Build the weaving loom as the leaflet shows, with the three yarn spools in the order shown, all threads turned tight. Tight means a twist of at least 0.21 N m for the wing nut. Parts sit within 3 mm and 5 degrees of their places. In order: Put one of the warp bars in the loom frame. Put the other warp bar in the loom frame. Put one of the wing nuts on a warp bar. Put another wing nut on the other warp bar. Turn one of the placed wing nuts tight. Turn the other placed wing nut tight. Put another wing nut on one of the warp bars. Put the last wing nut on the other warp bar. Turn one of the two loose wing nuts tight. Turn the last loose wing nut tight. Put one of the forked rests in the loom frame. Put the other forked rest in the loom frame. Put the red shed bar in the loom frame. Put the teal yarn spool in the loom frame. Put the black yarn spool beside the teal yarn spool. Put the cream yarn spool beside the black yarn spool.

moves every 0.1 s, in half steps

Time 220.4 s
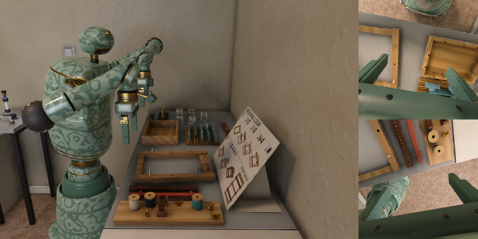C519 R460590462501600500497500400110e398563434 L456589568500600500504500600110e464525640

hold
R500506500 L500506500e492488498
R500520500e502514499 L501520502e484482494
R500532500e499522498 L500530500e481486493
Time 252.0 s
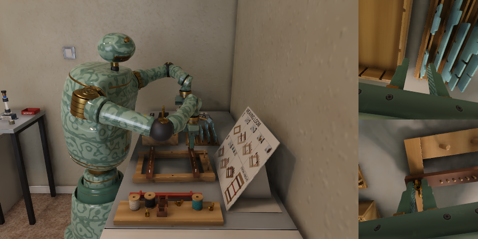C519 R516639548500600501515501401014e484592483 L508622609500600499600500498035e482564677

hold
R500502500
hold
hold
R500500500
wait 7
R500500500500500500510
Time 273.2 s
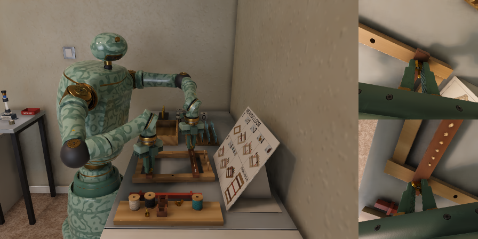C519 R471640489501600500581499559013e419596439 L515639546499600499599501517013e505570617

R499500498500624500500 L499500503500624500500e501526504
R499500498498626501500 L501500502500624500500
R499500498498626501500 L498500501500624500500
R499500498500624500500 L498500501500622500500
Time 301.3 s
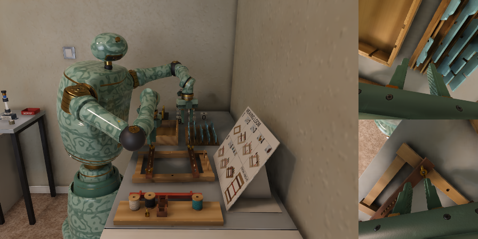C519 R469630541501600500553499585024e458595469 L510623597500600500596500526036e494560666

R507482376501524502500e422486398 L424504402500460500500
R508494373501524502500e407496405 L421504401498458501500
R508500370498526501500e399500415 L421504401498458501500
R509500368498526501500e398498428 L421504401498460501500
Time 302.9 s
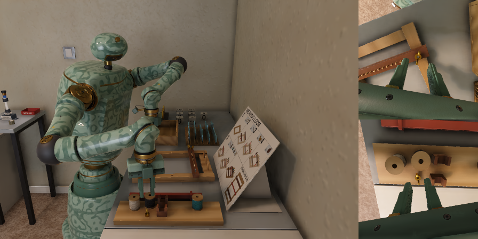C519 R476630434501600501596499528024e404591435 L467629544500600500551500586036e498547604

R500526486
hold
hold
hold
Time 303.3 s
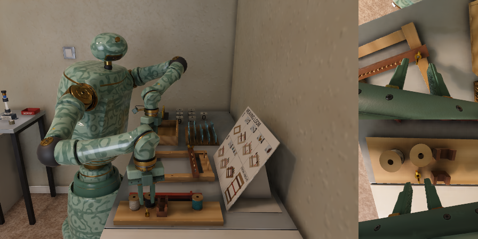C519 R476635430501600500597499526024e404592435 L467629544500600500551500586036e498547604

hold
hold
R501500502
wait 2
R498508501501516502500 L498522501500498500500
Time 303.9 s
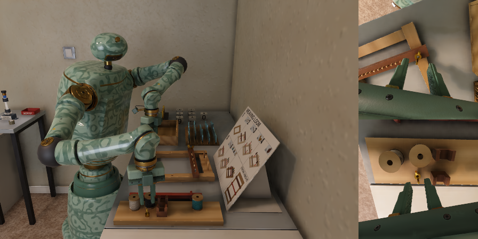C519 R476635431501600499597499526024e404592435 L467629544500600500551500586036e498547604

R498518501501532502500 L496542501
R498530501500536500500 L496548501
R497538499500532500500 L498540501
R497540499500520500500 L498522501
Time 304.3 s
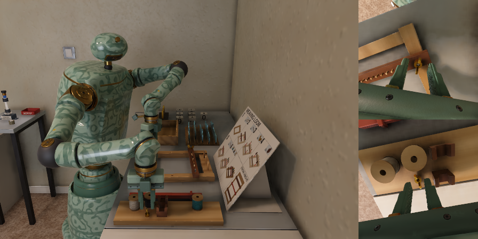C519 R476641431500600500600500502024e404594435 L467638544500600500550500586036e499553602

R500540500 L498508501
R500526500 L498500501502498499500
R498512501
L500498500500500500500
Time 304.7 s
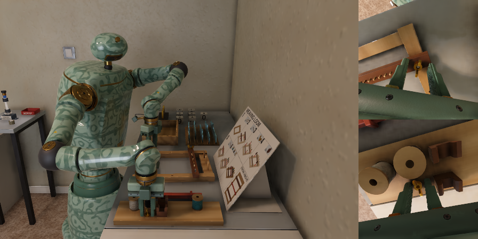C519 R476647430500600500600500499024e404596436 L467639544500600500550499587036e499553601

hold
hold
R500498500500500500476
hold
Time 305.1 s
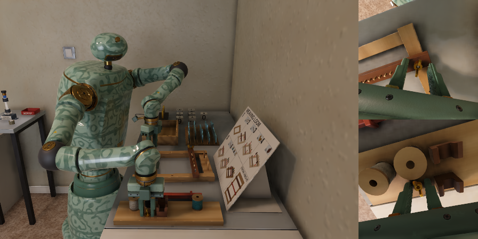C519 R476647431500600500600500499018e404596436 L467639544500600500550500587036e499554601

hold
hold
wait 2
R498460501
R502420506500496500500
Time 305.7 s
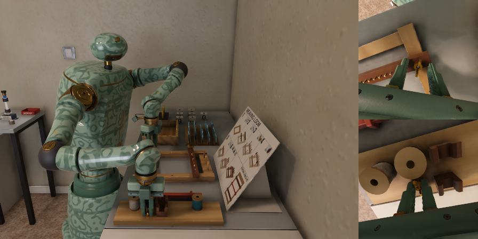C519 R476647431500600500600500499013e404595436 L467639544500600500550500587036e499554601

R520404530500476500500
R539414560500452500500
R555444581498436501500
R562474591500426500500
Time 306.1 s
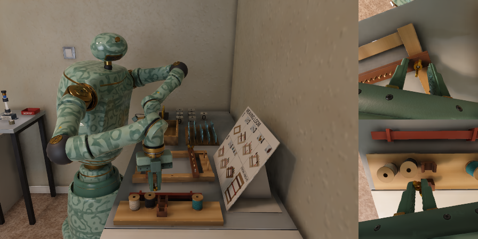C519 R484627442500600499596500529013e414591436 L467639544500600500550500587036e499554601

R565492596500424500500
R565498596500422500500
R565498596500422500500e582508542
R565498596502424499500e579498544
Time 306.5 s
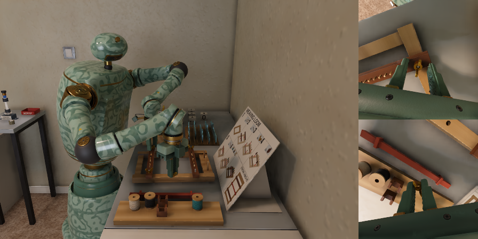C519 R498627462500600499564501577013e431594444 L467639544500600500550500587036e499554601

R565498596502424499500e578494550
R565500596502424499500e576500558
R564508594501424497500e572504563
R562518591501428497500e565514570
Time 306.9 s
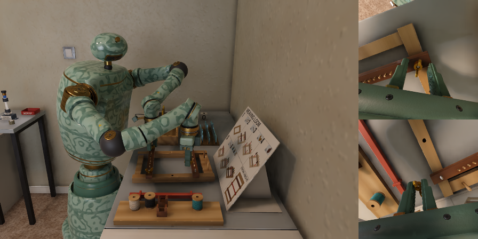C519 R512627482500600500512500599013e448593456 L467639544500600500550500587036e499554601

R545532566501448497500
R525542538502470499500
R510532515502488499500
hold
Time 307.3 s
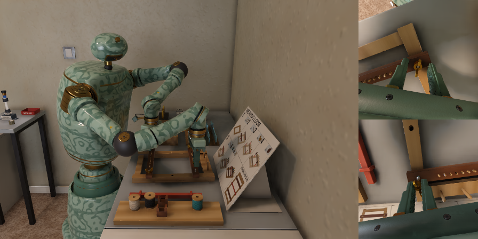C519 R519634492500600500485500599013e454599466 L467639544500600500550500587036e499554601

R497500499499500498500
hold
R499500498
hold
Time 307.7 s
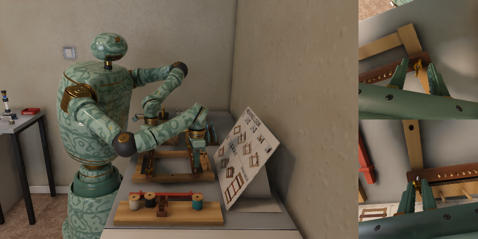C519 R519634492501600500485500599013e454599466 L467639544500600500550500587036e499554601

R496502501
R493506500
R496510501
R498510501
